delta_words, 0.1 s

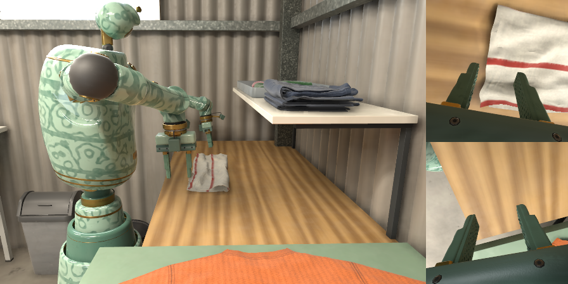R -100 308 896, 6 100 0, 100 -6 -2, 50. L -12 404 1639, 17 98 -10, -6 -10 -99, 46. Base. Camera 1229, 0 23 97, 100 0 0

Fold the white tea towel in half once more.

R right 0 L down 5 tipleft 1 B500500500
